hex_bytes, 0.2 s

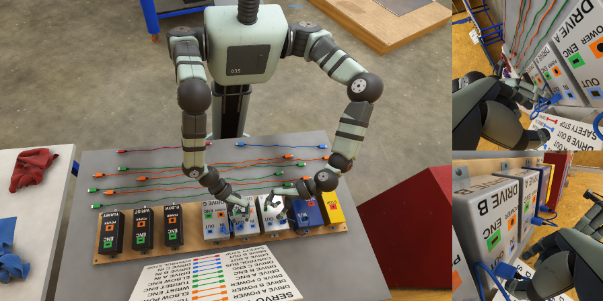R 84 848 200, 10 69 -72, 99 -2 12, 21, tips 13 16 104, 13 62 105, 5 36 62, -8 34 56. L 187 788 211, -41 57 -71, 81 -14 -57, 21, tips 12 -16 104, 13 -62 105, 6 -37 62, -8 -34 55. Base. Camera 1778, 4 87 49, 100 -4 0

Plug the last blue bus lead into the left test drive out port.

8027FE6E2800800800BF28008008008008008008008008008008008007FF7FE7FB800800800BEE800800800800800800800800800800800800800800800
